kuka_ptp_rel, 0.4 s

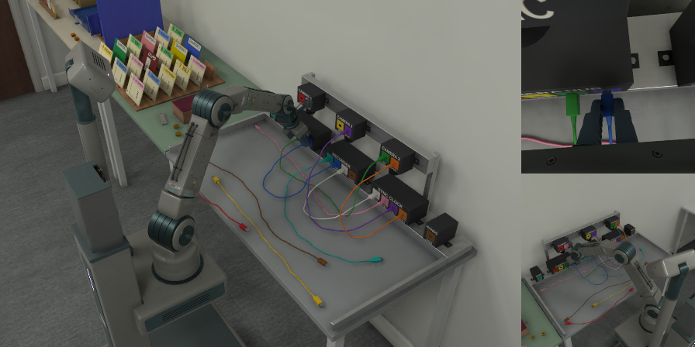R joints -23 31 -5 89 -11 34 26, 683 181 68, 47 0 -88, 1 -100 0, 13. Torso joints 330. Base. Camera -367 -1209 1279, 41 67 -62, 84 -54 -2

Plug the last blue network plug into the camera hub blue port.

PTP_REL {A1 0.61, A2 1.46, A3 0.30, A4 -2.03, A5 0.35, A6 0.56, A7 -0.62}
GRIP(0.4)
